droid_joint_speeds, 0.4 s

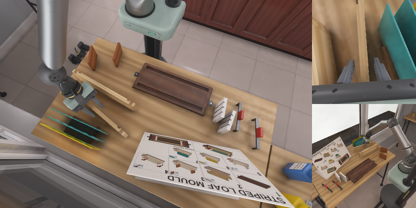R joints 3 44 2 90 34 45 79, 640 77 65, 11 41 -90, 97 -26 0, 42. Torso joints 542. Base. Camera 721 383 701, -31 -12 -94, -40 92 1

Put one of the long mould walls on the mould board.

[0.00, 0.00, 0.00, 0.00, 0.00, 0.00, 0.00, 1.00, 0.000, 0.000, 0.000, 0.000]
